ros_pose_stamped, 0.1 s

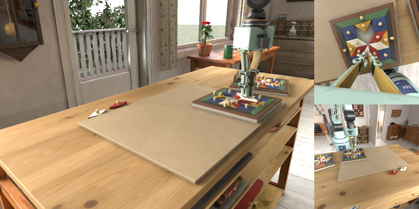R 498 208 914, 0 0 -100, -38 -92 0, 11. Camera 152 1123 1198, 63 -70 -35, -75 -67 -2
pose: {position: {x: 0.4984, y: 0.2085, z: 0.9139}, orientation: {x: 0.981, y: -0.196, z: -0.002, w: 0.001}}
gripper: {position: 0.0106}

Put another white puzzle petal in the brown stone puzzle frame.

pose: {position: {x: 0.4984, y: 0.2084, z: 0.9078}, orientation: {x: 0.980, y: -0.200, z: 0.002, w: 0.001}}
gripper: {position: 0.0000}
